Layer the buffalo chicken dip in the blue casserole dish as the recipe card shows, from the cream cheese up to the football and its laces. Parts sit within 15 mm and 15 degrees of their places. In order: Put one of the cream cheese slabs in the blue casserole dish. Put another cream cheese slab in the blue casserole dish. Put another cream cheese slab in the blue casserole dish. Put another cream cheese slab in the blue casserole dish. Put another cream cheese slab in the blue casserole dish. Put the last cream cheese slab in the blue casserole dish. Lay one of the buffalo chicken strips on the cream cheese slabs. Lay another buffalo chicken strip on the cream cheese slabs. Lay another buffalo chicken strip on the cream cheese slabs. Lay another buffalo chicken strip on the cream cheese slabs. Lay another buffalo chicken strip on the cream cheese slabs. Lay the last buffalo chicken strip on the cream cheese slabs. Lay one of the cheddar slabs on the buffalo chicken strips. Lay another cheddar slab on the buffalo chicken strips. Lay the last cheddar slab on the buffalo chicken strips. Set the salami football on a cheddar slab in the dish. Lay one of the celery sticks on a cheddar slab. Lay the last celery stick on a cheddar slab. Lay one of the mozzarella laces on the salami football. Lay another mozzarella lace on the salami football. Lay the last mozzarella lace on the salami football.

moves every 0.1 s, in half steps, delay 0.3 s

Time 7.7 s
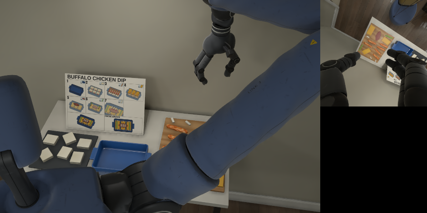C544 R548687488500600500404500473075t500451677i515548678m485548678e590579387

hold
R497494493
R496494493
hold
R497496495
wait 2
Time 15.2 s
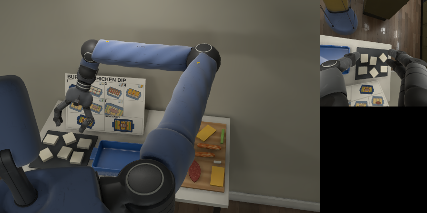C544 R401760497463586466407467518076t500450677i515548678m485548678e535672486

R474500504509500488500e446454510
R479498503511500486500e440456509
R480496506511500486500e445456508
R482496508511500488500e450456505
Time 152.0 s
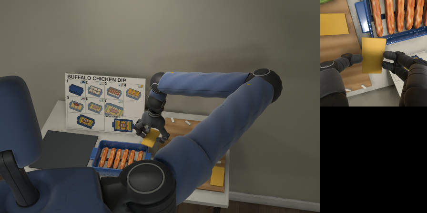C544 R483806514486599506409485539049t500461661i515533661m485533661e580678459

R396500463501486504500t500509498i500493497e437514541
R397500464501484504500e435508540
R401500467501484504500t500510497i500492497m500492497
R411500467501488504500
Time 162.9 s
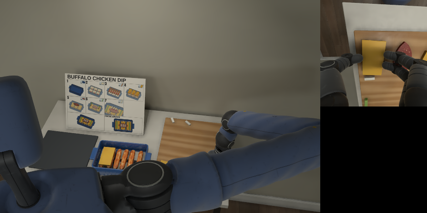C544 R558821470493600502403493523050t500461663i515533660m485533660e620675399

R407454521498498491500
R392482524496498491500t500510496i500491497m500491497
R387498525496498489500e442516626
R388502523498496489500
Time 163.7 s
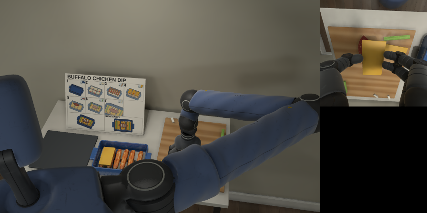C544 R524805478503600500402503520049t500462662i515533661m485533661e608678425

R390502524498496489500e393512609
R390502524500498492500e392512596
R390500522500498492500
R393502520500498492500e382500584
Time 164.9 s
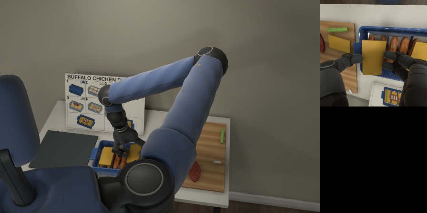C544 R466808492521598497403521515049t500462661i515533661m485533661e541674484

R495508497e493502503
R495518497e484494507
R495526497e477492509
R497526497e487502505
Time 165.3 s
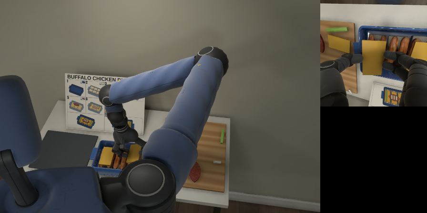C544 R466808492520598497403520515049t500462661i515533661m485533661e541673484

R499522498
R499516498t500509497i500492497m500492497
Rt500503499i500497499m500497499
R497494497t500499501i500501500m500501500
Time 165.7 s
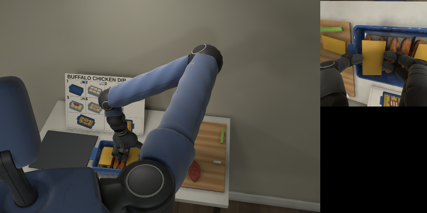C544 R465814492521598497403521515049t500462661i515533661m485533661e537672485

R495486497t500498503i500502500m500502500
R495482497t500497505i500504503m500504503
Rt500497506i500506507m500506507
Rt500499503
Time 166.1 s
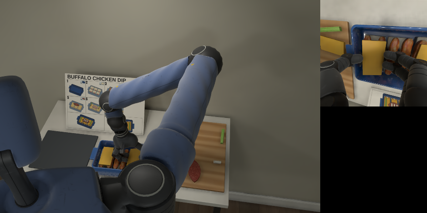C544 R465816492520598497403521515050t500461662i515534661m485534661e536674486

Rt500498501i500502504
Rt500501499m500500501
R499494498t500500499
R496482499t500501499
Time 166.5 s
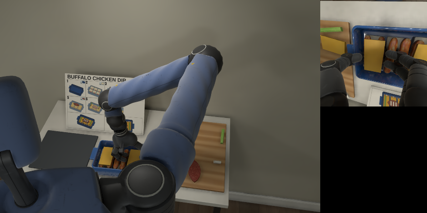C544 R465814492520598497403520515059t500458668i515540667m485540667e537673486

R496468499500498500500
R507460496500488500500
R520460492500478502500t500498503i500503505m500503505
R531470491499472504500t500498504
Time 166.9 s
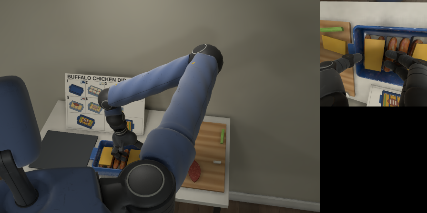C544 R464813492520598497403520515059t500459667i515540668m485540668e537672485

R535486490499468504500e552486477
R535494492501464506500e551492475
R533496491501464506500e556494472
R535498490499464504500
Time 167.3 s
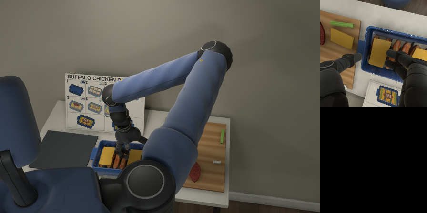C544 R469805491518598500402518497064t500457670i515543672m485543672e544667483

R537498490499464504500t500499500
R535500492499464506500
R535500490497464505500
R535502490497466503500
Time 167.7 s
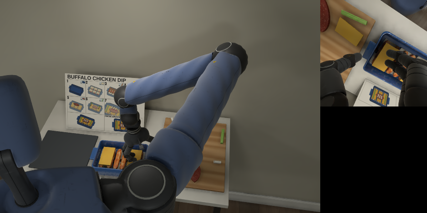C544 R477805490514599504406514470064t500457671i515543673m485543673e555665477

R537502492497466503500
R535502492497464505500e564520453
R535500492497464505500e565526451
R537502490497464503500
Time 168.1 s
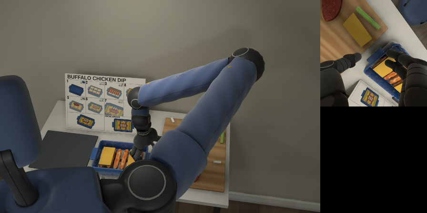C544 R484806488509599505415510448065t500456671i515543673m485543673e567666470

R535504492497464503500
R535504492497464503500
R535508492495464503500
R535510492495466503500
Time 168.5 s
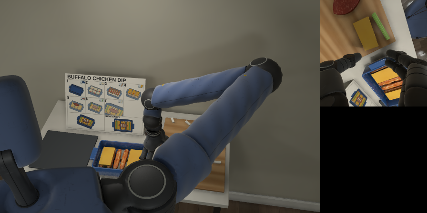C544 R494807487504600504436506424065t500456671i515543673m485543673e579669460

R533514491496466501500
R526520494498474501500
R515522495498484501500e519524482
R507512496498492500500e513526487
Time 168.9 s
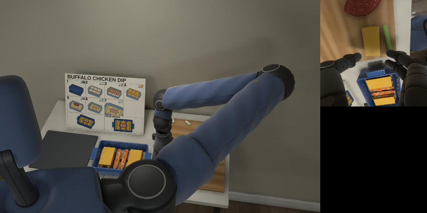C544 R502810485501600501459501409065t500456671i515543673m485543673e587670453

Re505510495
hold
hold
R491488488
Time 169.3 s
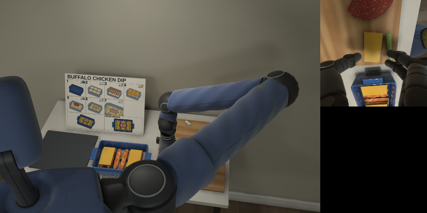C544 R505813484500600499469499405065t500456671i515543673m485543673e590674449

R481480475498500501500t500496506i500504506m500504506
R462482450491500504500t500495506i500505506
R443490425485500505500i500504504
R435500415483500504500i500501501m500501501e473506529
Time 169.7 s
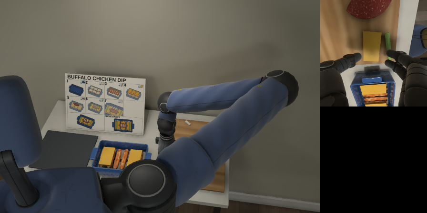C544 R504812483500600499469499405065t500456671i515543673m485543673e590673449

R436504422485500505500
R451504437487500505500
R471508458491500504500
R487520478
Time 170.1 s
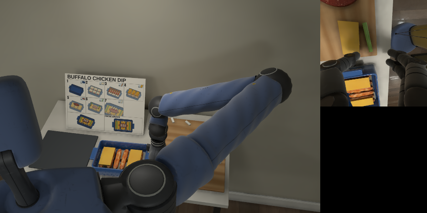C544 R492811468496599489469489406074t500451677i515548678m485548678e586674454

R496532491
R505530497
R515520497
R526508496
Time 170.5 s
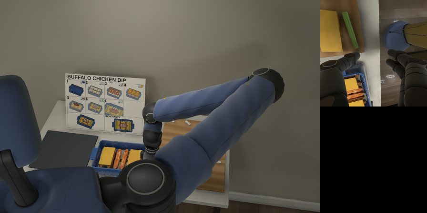C544 R486815460495599484469483406075t500451677i515548678m485548678e582677457

R530500497
R531498497
R532498495e522494476
R532496495
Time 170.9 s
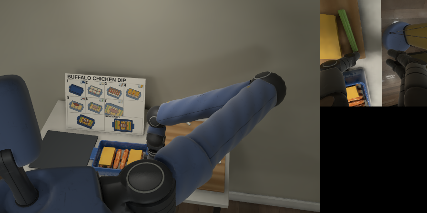C544 R490819460494599484470483406075t500451677i515548678m485548678e584680455

R530496497
R528498496
R523498497
R513496497
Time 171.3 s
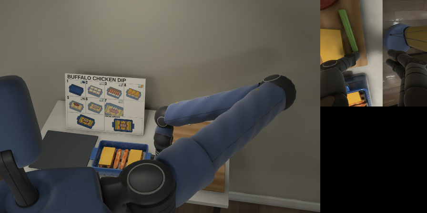C544 R497819459494599484470483406075t500451677i515548678m485548678e590678450

hold
hold
hold
R496482499
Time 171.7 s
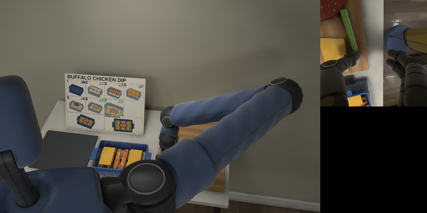C544 R502819459494599484470483406075t500451677i515548678m485548678e593678446

R494466507502500499500t500504495i500496495m500496495
R501460541507500496500t500503500i500498500m500498500
R507466576513500495500t500509499i500493499m500493499e494482507
R511478593518500494500t500502500i500498500m500498500e489482512
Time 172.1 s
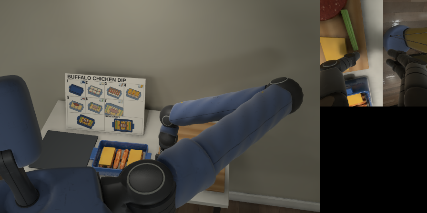C544 R502818459494599484470483406075t500451677i515548678m485548678e594678445

R511490593518500494500t500507498i500494498m500494498e487492513
R509504568513500495500t500510497i500492498m500492498e489500512
R506514536509500496500t500498497i500502497m500501497
R501510513t500499500i500501500m500501500
